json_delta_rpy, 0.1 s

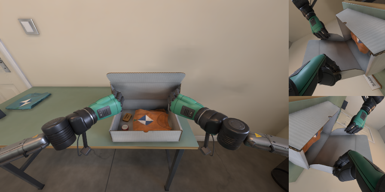R 551 -140 179, 98 -13 -18, 15 98 10, 0, tips 15 39 124, 21 53 125, 4 54 125, -13 53 121, -28 53 109. L 549 126 179, 98 9 -19, -12 99 -11, 0, tips 15 -38 125, 22 -51 125, 4 -51 126, -13 -51 122, -29 -51 110. Base. Head 0 22. Camera 185 0 442, 83 0 -56, 0 -100 0

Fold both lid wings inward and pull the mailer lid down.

{"right": {"position": {"x": -2.6, "y": -0.5, "z": -6.3}, "rotation": {"roll": -0.3, "pitch": -2.7, "yaw": 0.4}}, "left": {"position": {"x": -2.7, "y": 0.4, "z": -6.3}, "rotation": {"roll": 0.2, "pitch": -2.7, "yaw": -0.6}}}
